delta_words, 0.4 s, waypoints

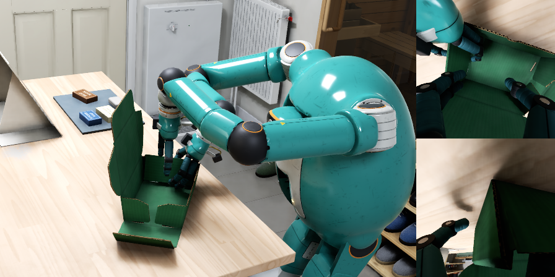R -34 877 1509, -53 85 -8, 15 1 -99, 57, tips 0 -36 136, 12 38 142, -12 38 141. L -53 786 1427, -3 100 7, 12 8 -99, 71, tips 0 43 144, 12 -43 145, -12 -48 146. Base. Camera 900, 3 44 89, 100 -7 0

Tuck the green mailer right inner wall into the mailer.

R up 4 tipaway 0 open 23t500491509i500524505m500505505 L right 23 up 7 near 43 tipaway 9 cw 1 tipleft 3 close 1t500501500i500500500m500505499
